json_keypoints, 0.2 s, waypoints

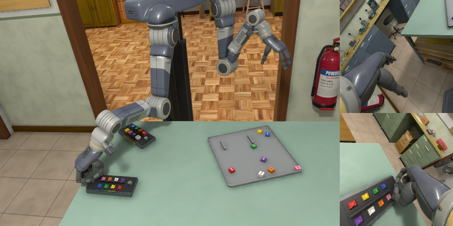R 165 -735 26, 0 0 -100, -41 -91 0, 3, tips 16 34 106, 21 59 109, 7 45 63, -10 42 56, -22 42 51. L 370 200 138, 0 0 -100, -100 0 0, 96, tips 15 12 123, 21 -106 124, 4 -106 125, -13 -107 122, -28 -104 102. Base. Camera 940 -1014 775, -62 56 -55, 72 68 -12
{"right": {"points": [165.0, -734.6, 146.0, 169.5, -724.8, 25.9, 160.1, -745.3, 26.0], "thumb": [15.6, 34.3, 106.1], "index": [20.6, 58.6, 108.8], "middle": [6.7, 45.0, 63.0], "ring": [-10.1, 42.4, 56.2], "little": [-21.7, 41.7, 51.1]}, "left": {"points": [370.6, 199.5, 258.0, 312.4, 199.9, 138.0, 428.4, 200.0, 137.9], "thumb": [15.1, 12.0, 123.1], "index": [21.1, -105.7, 124.2], "middle": [4.0, -106.2, 125.3], "ring": [-12.5, -106.9, 121.5], "little": [-28.1, -104.4, 102.2]}, "base": [0.0, 0.0, 0.000]}

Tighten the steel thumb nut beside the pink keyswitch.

{"right": {"points": [165.4, -734.6, 148.1, 167.7, -721.4, 28.0, 162.4, -748.5, 28.1], "thumb": [14.6, 30.3, 107.1], "index": [19.6, 62.6, 108.8], "middle": [6.7, 45.0, 62.9], "ring": [-10.2, 42.7, 56.0], "little": [-21.0, 40.8, 52.0]}, "left": {"points": [370.9, 199.9, 257.8, 312.7, 200.3, 137.9, 428.7, 200.3, 137.7]}, "base": [0.1, 0.0, 0.000]}
